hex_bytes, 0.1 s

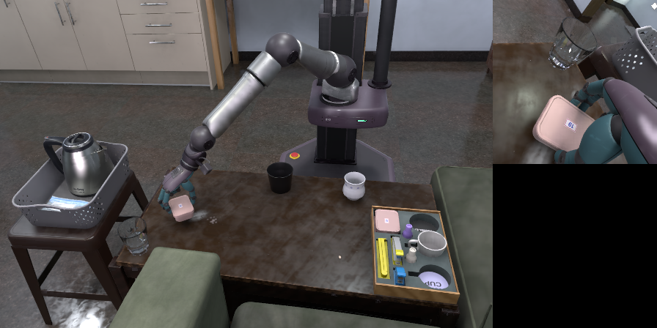R -285 843 955, 0 100 -1, -92 0 -39, 62, tips 15 7 124, 24 85 125, 6 85 125, -10 40 57, -21 40 52. Base. Camera 908, -5 59 81, 100 9 0

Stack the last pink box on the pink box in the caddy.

88A6FA7D67F8802839821800800800800800800800800800800800800800800800800800800
